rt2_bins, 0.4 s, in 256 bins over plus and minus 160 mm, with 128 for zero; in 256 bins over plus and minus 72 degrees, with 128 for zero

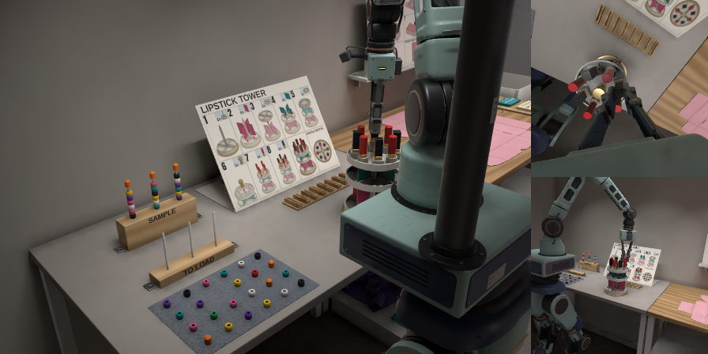R 376 -279 969, 0 1 -100, 70 -71 0, 17. Base. Camera -368 711 1408, 69 -58 -43, -65 -76 -3

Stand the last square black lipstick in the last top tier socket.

0 128 128 128 128 128 128 199 128 128 128
